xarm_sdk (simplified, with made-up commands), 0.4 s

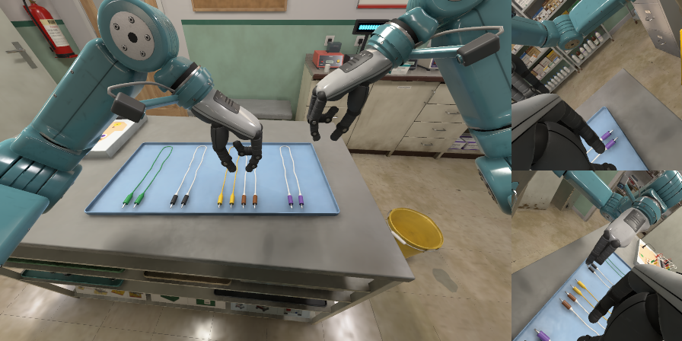R 494 -139 213, -1 -1 -100, 0 100 -1, 10, tips 15 29 125, 15 64 126, 7 44 74. L 448 28 172, 1 0 -100, 0 100 0, 7, tips 15 -31 125, 15 -63 125, 7 -44 74. Base. Head 0 43. Camera 202 -1 390, 73 0 -68, 0 -100 0
right.set_servo_cartesian([494.4, -139.0, 213.2, -179.7, -0.6, -179.9])
right.set_gripper_position(87)
right.move_thumb(14.7, 29.2, 124.5)
right.move_index(15.5, 64.2, 125.5)
right.move_middle(6.6, 43.8, 73.6)
left.set_servo_cartesian([447.5, 28.0, 171.7, -180.0, 0.3, -179.8])
left.set_gripper_position(66)
left.move_thumb(15.2, -30.8, 124.6)
left.move_index(15.2, -62.8, 125.3)
left.move_middle(6.6, -43.7, 73.9)
base.move(0.0, 0.0, 0.0)
head.move(0.0, 43.0)

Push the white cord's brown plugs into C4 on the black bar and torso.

right.set_servo_cartesian([494.9, -137.9, 213.5, -179.6, -0.7, -179.9])
right.set_gripper_position(88)
right.move_thumb(14.8, 29.4, 124.8)
right.move_index(15.4, 64.3, 125.5)
right.move_middle(6.6, 43.8, 73.8)
left.set_servo_cartesian([453.0, 25.8, 159.4, -179.9, 0.3, -179.8])
left.set_gripper_position(70)
left.move_thumb(15.1, -30.9, 124.6)
left.move_index(15.0, -63.5, 125.3)
left.move_middle(5.7, -43.0, 73.8)
base.move(0.3, 0.8, 0.0)
head.move(0.2, 42.9)
